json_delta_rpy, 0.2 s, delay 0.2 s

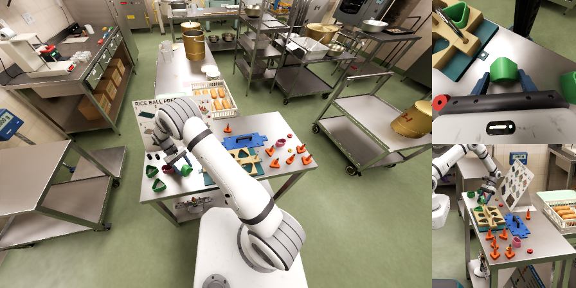R 383 340 18, -40 -50 -77, -78 62 0, 63. Camera -1 154 735, 62 3 -78, 5 -100 0

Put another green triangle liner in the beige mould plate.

{"arm": {"position": {"x": -1.5, "y": -1.1, "z": 10.0}, "rotation": {"roll": -0.8, "pitch": -4.0, "yaw": -1.9}, "grip": 0.53}}
